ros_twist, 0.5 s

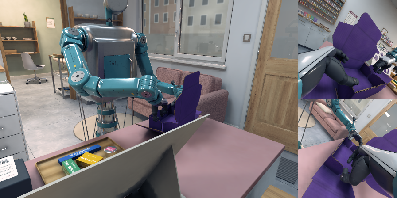R 530 -94 867, -2 12 -99, -9 99 12, 10, tips 18 29 106, 18 65 108, 6 43 74. L 507 110 874, 11 -96 -24, -99 -9 -11, 70, tips 16 -5 124, 21 -90 125, 4 -89 126. Base. Camera 1012 -741 1223, -62 72 -31, 76 65 2

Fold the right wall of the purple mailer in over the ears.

right_twist: {linear: {x: 0.009, y: -0.108, z: 0.092}, angular: {x: 0.00, y: 0.36, z: -0.77}}
right_gripper: {position: 0.010}
right_thumb: {thumb_x: 0.000, thumb_y: 0.000, thumb_z: 0.000}
right_index: {index_x: 0.000, index_y: 0.000, index_z: 0.000}
right_middle: {middle_x: 0.000, middle_y: 0.000, middle_z: 0.000}
left_twist: {linear: {x: 0.000, y: 0.000, z: 0.000}, angular: {x: 0.00, y: 0.00, z: 0.00}}
left_gripper: {position: 0.070}
left_thumb: {thumb_x: -0.004, thumb_y: 0.001, thumb_z: 0.000}
left_index: {index_x: 0.000, index_y: 0.000, index_z: 0.000}
left_middle: {middle_x: 0.001, middle_y: 0.000, middle_z: -0.002}
cmd_vel: {linear: {x: 0.000, y: 0.000}, angular: {z: 0.000}}
